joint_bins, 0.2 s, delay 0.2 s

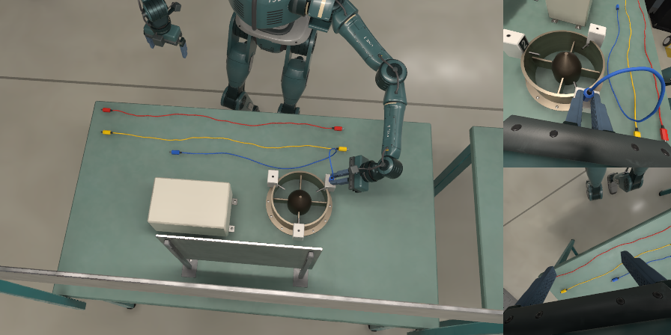R joints -21 128 35 127 124 -77 51, 332 -250 272, 0 0 -100, 0 100 0, 110. L joints 75 60 -82 48 -45 82 85, 539 423 124, 18 -70 -69, -97 -26 0, 14. Torso joints 442. Base. Camera 1127 389 1691, -32 -15 -94, -34 94 -3

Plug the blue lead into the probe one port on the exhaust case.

128 128 128 128 128 128 128 255 130 129 128 129 127 129 130 0 128 128 128 128
